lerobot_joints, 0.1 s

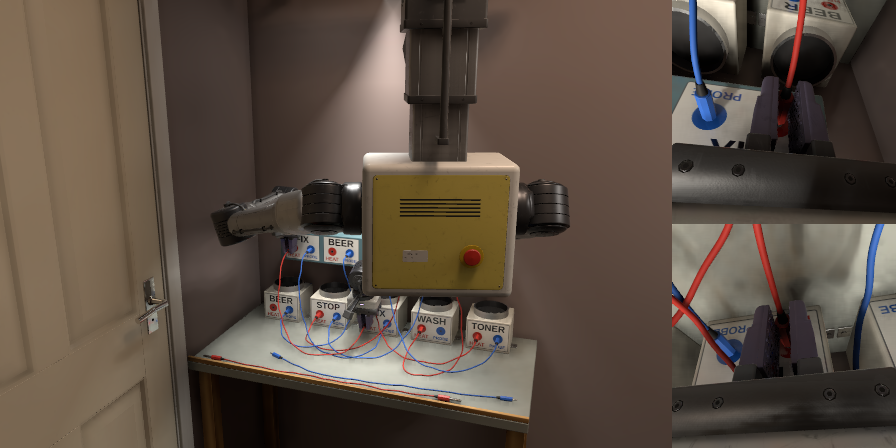R joints 64 -15 -109 48 -116 65 -86, 508 148 54, 20 -6 -98, 30 95 0, 13. L joints 64 49 -63 75 71 -85 5, 618 396 263, 12 -3 -99, 30 95 0, 13. Torso joints 537. Base. Camera -1230 138 838, 96 6 -26, 5 -100 -1
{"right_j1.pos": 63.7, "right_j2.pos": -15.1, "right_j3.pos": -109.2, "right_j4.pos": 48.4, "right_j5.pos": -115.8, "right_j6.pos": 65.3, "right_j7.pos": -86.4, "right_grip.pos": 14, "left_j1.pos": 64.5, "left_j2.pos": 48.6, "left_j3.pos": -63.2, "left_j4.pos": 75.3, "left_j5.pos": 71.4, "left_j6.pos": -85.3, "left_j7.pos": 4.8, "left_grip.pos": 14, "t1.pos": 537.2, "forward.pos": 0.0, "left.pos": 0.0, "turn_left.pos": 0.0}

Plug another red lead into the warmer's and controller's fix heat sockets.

{"right_j1.pos": 64.0, "right_j2.pos": -15.6, "right_j3.pos": -109.3, "right_j4.pos": 45.5, "right_j5.pos": -116.0, "right_j6.pos": 65.0, "right_j7.pos": -88.0, "right_grip.pos": 0, "left_j1.pos": 65.2, "left_j2.pos": 47.1, "left_j3.pos": -63.1, "left_j4.pos": 73.3, "left_j5.pos": 70.9, "left_j6.pos": -84.6, "left_j7.pos": 4.2, "left_grip.pos": 0, "t1.pos": 537.0, "forward.pos": 0.3, "left.pos": -0.1, "turn_left.pos": 0.0}
